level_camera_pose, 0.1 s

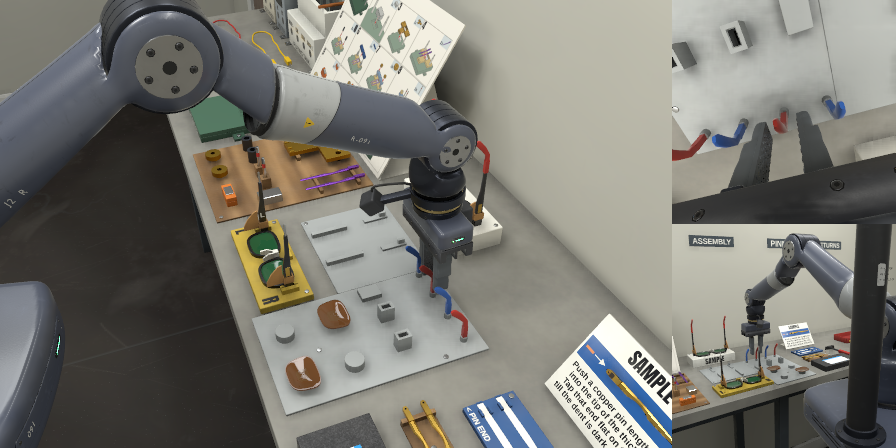R 117 614 652, 4 100 1, -35 1 94, 26. Base. Camera 657, -2 62 78, 100 3 0
R529654413504600501465501594026 B500500500

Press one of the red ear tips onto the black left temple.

R530656413504600501465501594026
